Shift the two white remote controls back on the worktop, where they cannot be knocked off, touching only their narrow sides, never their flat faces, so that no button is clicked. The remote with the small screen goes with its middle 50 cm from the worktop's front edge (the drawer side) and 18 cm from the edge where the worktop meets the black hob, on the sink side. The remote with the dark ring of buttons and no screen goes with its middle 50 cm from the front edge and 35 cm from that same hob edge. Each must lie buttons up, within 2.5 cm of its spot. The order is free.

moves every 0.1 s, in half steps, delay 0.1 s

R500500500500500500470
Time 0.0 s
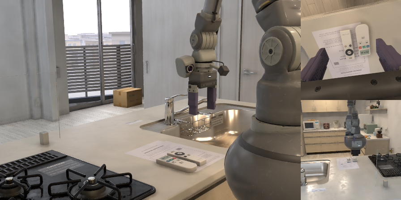C511 R539567539500600500433500426094e558434502

R489512501504500506500
R469534504511500512500
R453556508518500521500
R446568509525500527500
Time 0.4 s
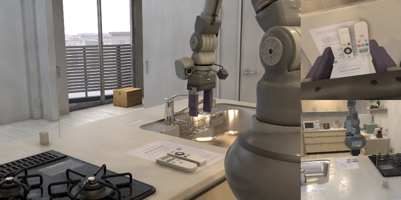C511 R537570539496600504433500426064e558435504

R448572510529500533500
R453570508532500536500
R457568509534498539500
R460568508532498538500
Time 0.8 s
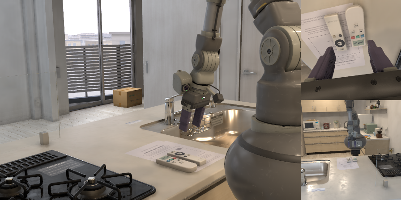C511 R528583541479596520433500426064e557443515

R463572509532500538500
R466576508532500538500
R473574506529500533500
R480566504523500527500
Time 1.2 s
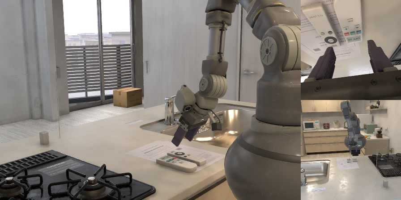C511 R522595543460584537433500426064e558460532

R487548500515500518500
hold
R498510499
hold
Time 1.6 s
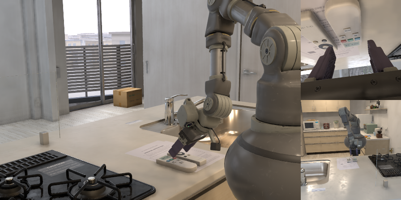C511 R519603543452576543433500426064e557478542

hold
R499502502
R494516504503500503500
R491532509506500506500
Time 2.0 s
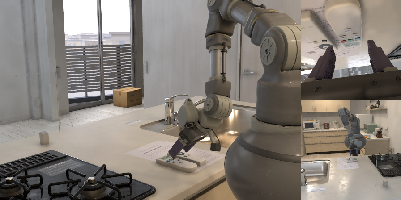C511 R519603543452576544433500426064e557478543

R488544511506500508500
R488544511504500506500
R491538508
R492528504
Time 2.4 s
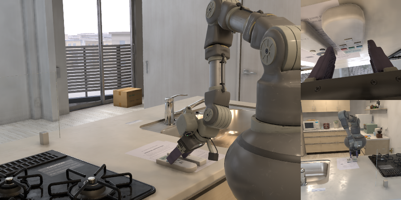C511 R517610545449573546433500426064e557487546

R497516503
hold
R500502500
R500500500500500500479
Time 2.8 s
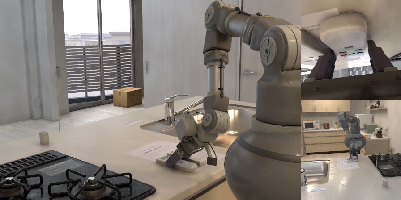C511 R517613546449572546433500426064e556491547

hold
hold
hold
hold
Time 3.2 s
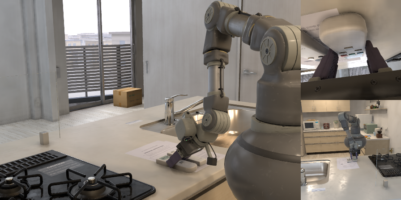C511 R517613546449572546433500426053e556491547

hold
hold
hold
R497482501
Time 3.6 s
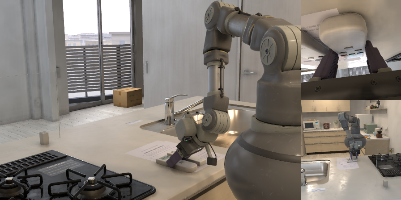C511 R517613546449572546433500426053e556491547

R494464504
R485448512
R477446518
R480460516
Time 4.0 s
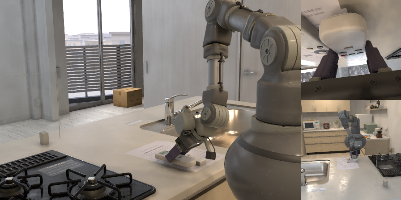C511 R515608547449573546433500426053e556486545

hold
hold
hold
R500498500
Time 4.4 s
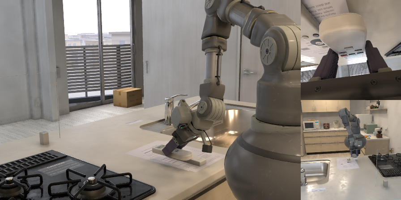C511 R513604549449572546433500426053e555480543

R497498503
R477496520
R453494539e488490492
R424490563e475488485
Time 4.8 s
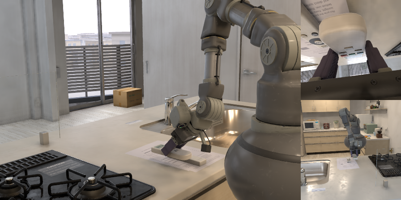C511 R512604550449572546433500426053e555480543

R406490578e469490485
R398488586e463496485
R392490589e460506487
R392490589
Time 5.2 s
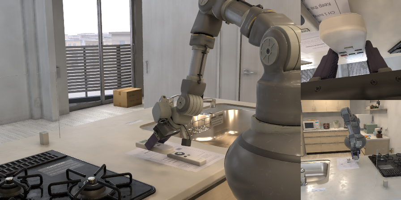C511 R496602564449573546433500426053e550478541

R392494589
R394494589
R394496589
R394500589
